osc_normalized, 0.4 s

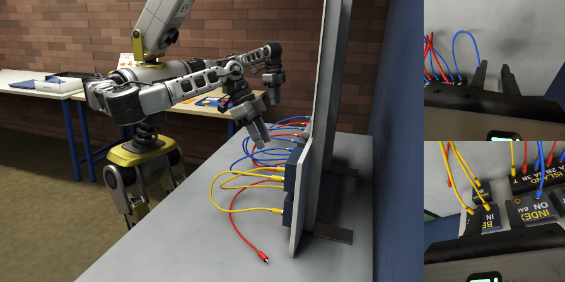R 545 -35 229, 48 10 -87, -21 98 0, 42. L 312 430 207, 14 -1 -99, -1 100 -1, 29. Base. Camera 993 -767 569, -61 70 -37, 76 65 -1

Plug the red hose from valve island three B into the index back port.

[0.245, -0.528, -0.056, 0.005, -0.002, -0.049, 0.23, 0.000, 0.000, 0.000, 0.000, 0.000, 0.000, 0.48, 0.000, 0.000, 0.000]
